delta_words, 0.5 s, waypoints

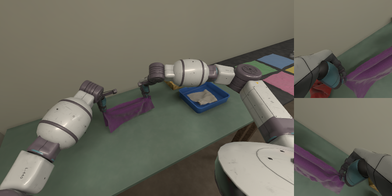R -39 592 724, 0 100 0, -43 0 90, 0, tips 22 53 152, 30 69 155, 6 65 153. L -296 592 605, 1 100 -1, 43 -1 -90, 0, tips 22 -52 151, 29 -69 155, 6 -65 153. Base. Camera 773, -4 65 76, 100 5 0

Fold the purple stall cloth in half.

R right 22 down 6 away 45 tipaway 0t502518493i499484494m501497499 L right 21 down 7 away 44 tipaway 0t502483493i499515494m501503499 B500500500
